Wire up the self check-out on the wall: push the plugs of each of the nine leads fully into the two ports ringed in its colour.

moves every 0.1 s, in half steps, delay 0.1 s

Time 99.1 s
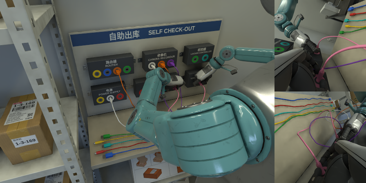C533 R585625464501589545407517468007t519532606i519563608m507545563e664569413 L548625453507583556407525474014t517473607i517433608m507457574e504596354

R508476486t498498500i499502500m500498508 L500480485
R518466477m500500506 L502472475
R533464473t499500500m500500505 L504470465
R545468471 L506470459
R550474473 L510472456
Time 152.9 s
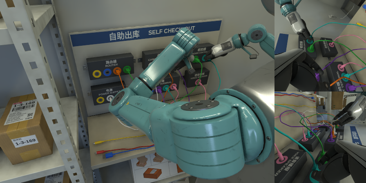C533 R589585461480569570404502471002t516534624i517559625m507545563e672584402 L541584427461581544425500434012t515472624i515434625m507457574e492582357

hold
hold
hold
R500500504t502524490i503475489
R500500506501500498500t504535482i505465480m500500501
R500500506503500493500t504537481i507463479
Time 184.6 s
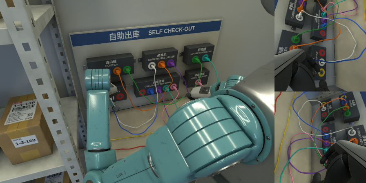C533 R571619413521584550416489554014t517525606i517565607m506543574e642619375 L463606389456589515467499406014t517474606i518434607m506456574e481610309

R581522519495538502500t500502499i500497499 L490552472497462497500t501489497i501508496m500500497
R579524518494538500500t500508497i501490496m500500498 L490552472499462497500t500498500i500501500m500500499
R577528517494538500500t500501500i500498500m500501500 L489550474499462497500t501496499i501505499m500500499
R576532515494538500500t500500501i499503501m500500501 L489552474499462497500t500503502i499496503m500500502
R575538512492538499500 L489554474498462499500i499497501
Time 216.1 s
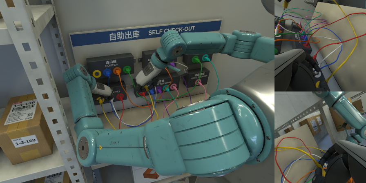C533 R508593400505589546407521470001t518536606i518558608m507545563e595551408 L456617412469589535413488452014t517473607i517433608m507456574e473596325

L512498477505462504500
R500500500 L512498477505462504500
L513498475503460503500
L515500476503460503500
L514502478503462503500
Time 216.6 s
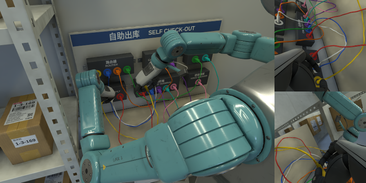C533 R508593400505589546407521470001t518536606i518558608m507545563e595551408 L458617406455586524436488424013t517472607i517434608m507456574e477605317

L514502478504462502500
L515504476504460502500
L515504476504460502500
L515504474502462501500e533526494
L513504473504462502500
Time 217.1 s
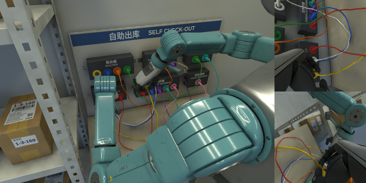C533 R508594400505589546407521470001t518536606i518558608m507545563e595551408 L462617399447584510467490406013t517472607i517434608m507456574e484611313

L513506473504460502500
L515506474504460500500
L515506474504460500500
L513506473504460500500
L513506473504460500500
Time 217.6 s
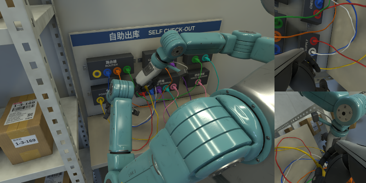C533 R508594400505589546407521470001t518536606i518558608m507545563e595551408 L465619391447584494503494400013t517472607i517434608m507456574e493616312

L514508471506462500500
L519510465507464499500
L522510457505470498500
L528512444503482499500
L534512434502494501500
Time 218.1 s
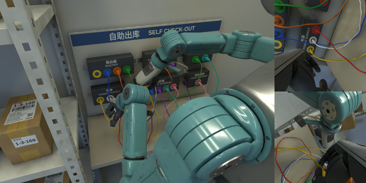C533 R508594400505589546407521470001t518536606i518558608m507545563e595551408 L470621381452586482533499406013t517472607i517434608m507456574e501621307

L531510437
L525508452500500500500
L513506475
L505502493
hold
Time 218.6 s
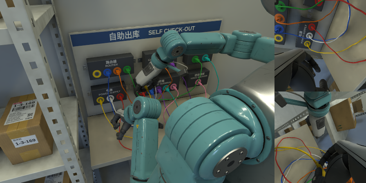C533 R508594400505589546407521470001t518536606i518558608m507545563e595551408 L477623369452586483535501406013t517472607i517434608m507456574e504622297

hold
L500500500
hold
hold
L500502500
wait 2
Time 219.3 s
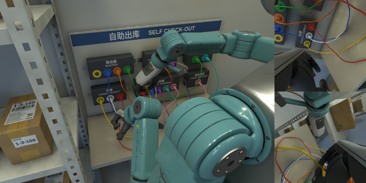C533 R508594400505589546407521470001t518536606i518558608m507545563e595551408 L477623369452586482535500406013t517472607i517434608m507456574e504622297

hold
R502500501 L502500501
R507500503500502500500 L507500505 B500502502
R512500507 L511500509500502500500 B501503505
R518500510500504500500 L514500513 B502504507
R525500513500504500500 L522500516500504500500 B502506509
R532500516501504498500 L529500519500506500500 B502507512
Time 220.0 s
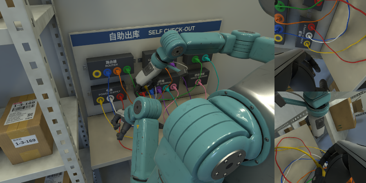C533 R508593401505589546407521471001t518536606i518558608m507545563e595551410 L477623369452586482535500406013t517472607i517434608m507456574e504623297

R537500516501506498500 L530500522500506500500 B502508514
R542500519500508500500t500504498 L534500527500506500500 B503509516
R547500522500508500500 L541500530500508500500 B503511517
R550500525500508500500 L544502533500508500500 B503512519
R553500524500508500500 L546500532500508500500 B504512520
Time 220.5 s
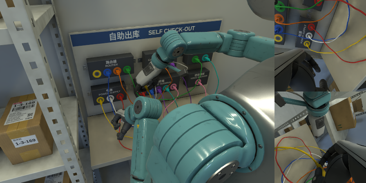C533 R508594401505588546407521471001t518536606i518558608m507545563e593552415 L477623369451586482535500406013t517472607i517434608m507456574e503623298

R557500525498508499500e551496522 L548500534501508498500 B504512521
R560500528498510499500e554494522 L550500538501510498500 B504513522
R562500528501510498500 L552500538500510500500 B504514523
R563500528501510498500 L552500538500510500500 B504514523
R562500529500510500500 L554500538500510500500 B504514523
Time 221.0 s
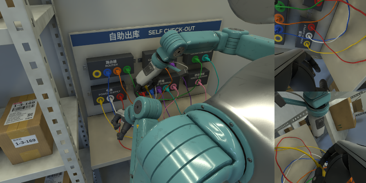C533 R508593400505588546407521471001t518536606i518558608m507545563e590551421 L477623369452586482535500406013t517472607i517434608m507456574e501624298

R562500530500510500500 L554500539500510500500 B504514523
R561500528498510499500 L552500537500510500500 B504514523
R558500525498510499500 L550500537500510500500 B504513522
R557500526501508498500 L549500535500508500500 B504512521
R555500526501508498500 L547500534501508498500 B504512520
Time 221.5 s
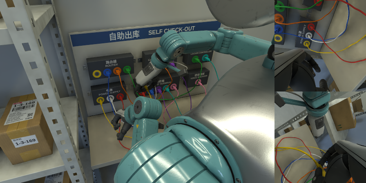C533 R508593400505589546407521471001t518536606i518558608m507545563e588552425 L477623369451586482535500406013t517472607i517434608m507456574e500623298

R550500523500508500500e552494507 L543500530501508498500e511494521 B504511519
R544500519500508500500 L537500527500508500500 B503510517
R540500520498506499500 L535500526500506500500 B503509515
R537500518498506499500 L532500524500506500500 B502508514
R530500515 L526500519 B502507512
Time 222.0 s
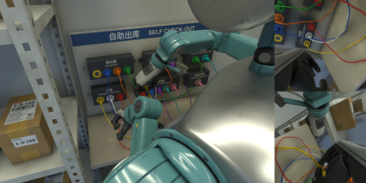C533 R508593401505589546407521470001t518536606i518558608m507545563e587552426 L477623369452586482535500406013t517472607i517434608m507456574e498621297

R522500511501504498500 L519500514500504500500 B502506509
R517500507 L515500510 B502504506
R513500506500502500500 L509500508500502500500 B501502504
hold
hold
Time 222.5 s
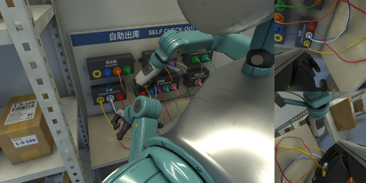C533 R508593401506589546407521470001t518536606i518558608m507545563e587552426 L477623369452586482535500406013t517472607i517434608m507456574e498621297

hold
hold
R480498495
R458496489
R436494485504502498500
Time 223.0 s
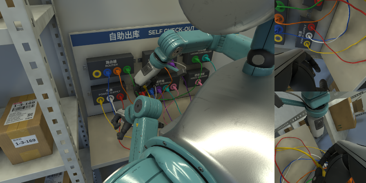C533 R504593400506589546407521470001t518536606i518558608m507545563e582552426 L477623369452586482535500406013t517472607i517434608m507456574e498621297

R423494484507504498500
R407492486506506500500i501495497
R399490489503504500500
R396490495503502500500
R397492503t500506497i501494497
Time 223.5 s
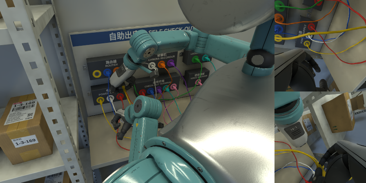C533 R480591397509587549406524475001t518536606i518558608m507545563e558550419 L477623369452586482535500406013t517472607i517434608m507456574e498621297

R403494520500500503500
R413494539497498503500t500508496i501493496e452494470
R432494554496496504500i502492495e474496481
R450496558496494504500t501509495i502491495e485500489
R468498552496496504500
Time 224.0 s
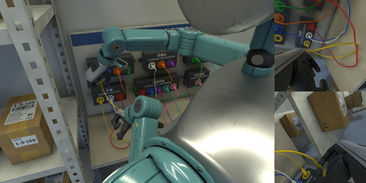C533 R460590406507588547407523472000t517536606i519558608m507545563e546549411 L477623369452586482535500406013t517472607i517434608m507456574e498621297

R479498543497498503500
R490498526
hold
Rt501508496i501492495
Rt501505498i500495497
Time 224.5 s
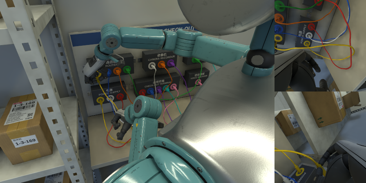C533 R457589412506589546407521471000t517536606i519558608m507545563e545549411 L477623369452586482535500406013t517472607i517434608m507456574e498621297

R500502503t501504499i500496498
R498506517500502500500t501504498
R493508531501504501500
R492506530501504501500
R494502522
